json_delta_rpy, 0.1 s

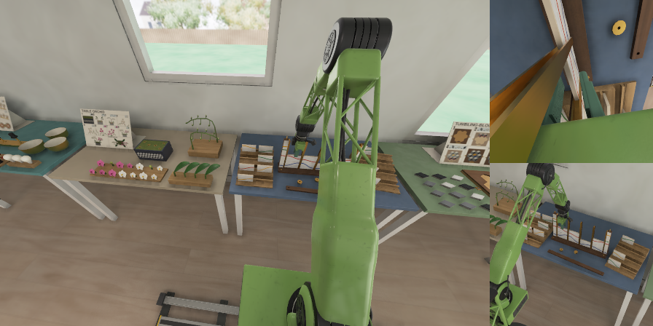R 857 -34 882, 8 0 -100, -100 0 -8, 28. Base. Camera 21 204 1588, 71 8 -70, 11 -99 0

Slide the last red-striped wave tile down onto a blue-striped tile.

{"arm": {"position": {"x": -12.3, "y": 0.9, "z": 12.7}}}
